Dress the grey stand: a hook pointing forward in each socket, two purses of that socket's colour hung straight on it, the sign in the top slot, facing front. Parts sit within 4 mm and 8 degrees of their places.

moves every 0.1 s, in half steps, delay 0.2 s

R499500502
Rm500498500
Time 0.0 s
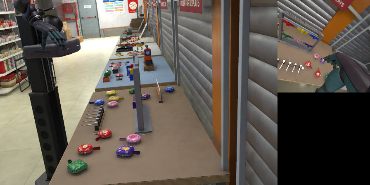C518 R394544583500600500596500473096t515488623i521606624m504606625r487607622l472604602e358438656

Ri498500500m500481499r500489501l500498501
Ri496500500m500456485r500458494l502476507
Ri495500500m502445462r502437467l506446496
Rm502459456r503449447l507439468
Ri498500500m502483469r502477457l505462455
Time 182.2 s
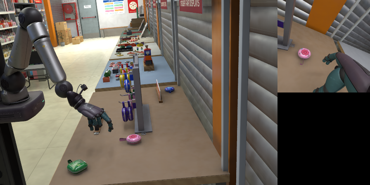C518 R446631532514599505594489467085t515497624i524597626m507597625r490540566l478539559e379508566

R447514416470418504500
R445516415472416503500
R443520416475418502500
R442522418479422504500
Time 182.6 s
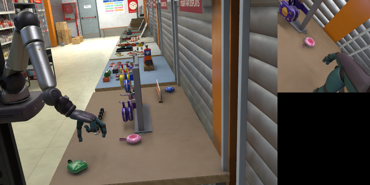C518 R439633517512599489598490518085t515497624i524597626m506597625r490540566l478539559e379512555

R447526427483434504500
R453530438488454503500
R465528454493474501500
R480518476
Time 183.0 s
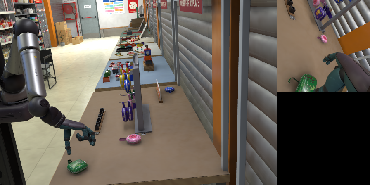C518 R429637502517597482578497562085t515497624i524597626m506597625r490540566l478539559e381520544

R492506492
hold
hold
hold
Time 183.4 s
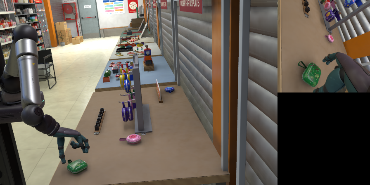C518 R425641496519596482571500571085t515497624i524597626m506597625r490540566l478539559e382524538

hold
R498498504
hold
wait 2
R498524504
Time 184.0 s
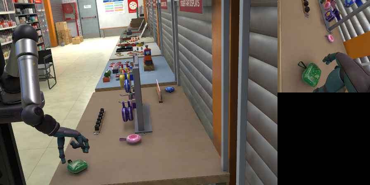C518 R425641496519596482571500570085t515497624i524597626m506597625r490540566l478539559e382524538

R500548504
R500566504
R501562503500500500500t500506500i500495500m500494500
R499542502t500512500i500489500m500488500
R498520504t500511500i500490500m500488500
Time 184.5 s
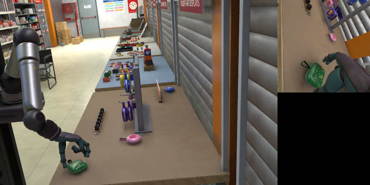C518 R425648496519597482571500570085t515497624i524597626m506597625r490540566l478539559e384528536

Rt500503500i500500499m500499500
R497500503t500513500i500496500m500495499r500500498l501500499
Rt501527498i499489500m500488498r500500497l501500497
Rt502534495i499484500m499483497
